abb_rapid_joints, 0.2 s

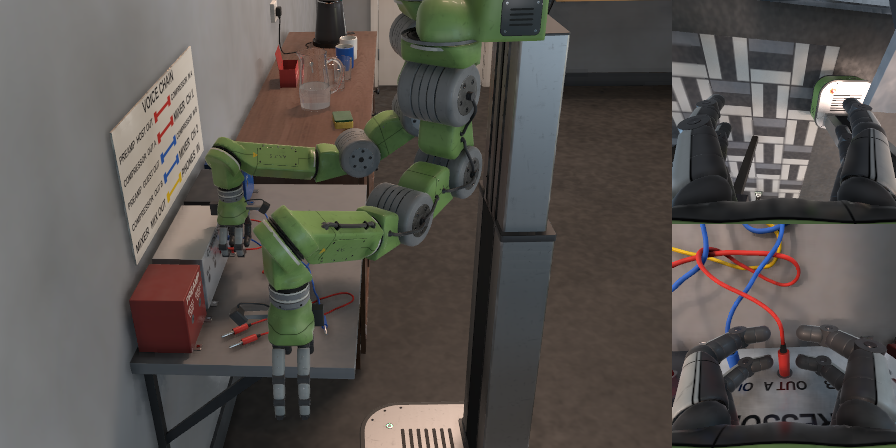R joints -12 0 46 54 133 127 61, 521 -133 60, -1 0 -100, 7 100 0, 24, tips 18 -20 131, 18 20 131, -18 20 131, -18 -20 131. L joints 54 -15 84 44 119 151 154, 332 503 210, 0 0 -100, 0 -100 0, 126, tips 18 74 147, 18 -74 147, -18 -74 147, -18 74 147. Torso joints 743. Base. Camera 237 1368 962, 2 -87 -48, -100 -1 -3
T_ROB_R: MoveAbsJ [-12.1,-0.1,46.4,54.4,133.4,127.1,60.7], vmax, fine, tool0;
T_ROB_R: g_MoveTo 24.5;
T_ROB_R: Set_thumb [18.5,-20.3,130.7];
T_ROB_R: Set_index [18.4,20.2,130.9];
T_ROB_R: Set_middle [-18.4,20.4,130.6];
T_ROB_R: Set_ring [-18.4,-20.3,130.9];
T_ROB_L: MoveAbsJ [53.7,-15.3,84.1,43.8,118.8,150.6,154.5], vmax, fine, tool0;
T_ROB_L: g_MoveTo 126.1;
T_ROB_L: Set_thumb [18.4,74.0,146.6];
T_ROB_L: Set_index [18.4,-74.1,146.5];
T_ROB_L: Set_middle [-18.4,-74.1,146.5];
T_ROB_L: Set_ring [-18.4,74.1,146.5];
Set_torso [742.9];
Set_base [0.0,0.0,0.0];

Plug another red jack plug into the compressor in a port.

T_ROB_R: MoveAbsJ [-14.0,-7.1,52.9,58.6,129.4,133.3,57.8], vmax, fine, tool0;
T_ROB_R: g_MoveTo 24.4;
T_ROB_R: Set_thumb [18.5,-20.2,130.7];
T_ROB_R: Set_index [18.4,20.0,131.0];
T_ROB_R: Set_middle [-18.4,20.6,130.4];
T_ROB_R: Set_ring [-18.4,-20.7,130.6];
T_ROB_L: MoveAbsJ [53.7,-15.3,84.1,43.9,118.8,150.6,154.4], vmax, fine, tool0;
Set_base [0.3,0.0,0.0];
